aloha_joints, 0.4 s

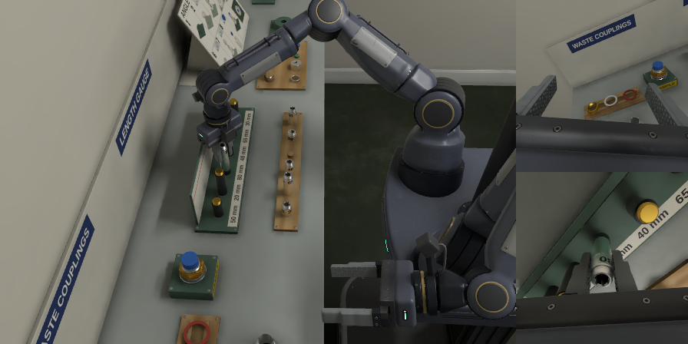R joints 15 56 38 70 -54 74 -106, 590 -181 85, 0 0 -100, -68 -73 0, 24. L joints 59 -32 -5 144 85 60 25, 322 342 321, 98 -7 -21, -15 -89 -43, 110. Torso joints 493. Base. Camera 374 743 1047, 9 -66 -74, -100 -8 -5
[1.036, -0.551, -0.089, 2.510, 1.489, 1.043, 0.434, 1.00, 0.267, 0.986, 0.662, 1.221, -0.936, 1.294, -1.843, 0.22, 0.493, 0.000, 0.000, 0.000]

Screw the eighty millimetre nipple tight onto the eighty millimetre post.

[1.036, -0.553, -0.089, 2.508, 1.487, 1.043, 0.438, 1.00, 0.207, 0.953, 0.536, 1.218, -0.832, 1.246, -1.036, 0.13, 0.493, 0.000, 0.000, 0.000]
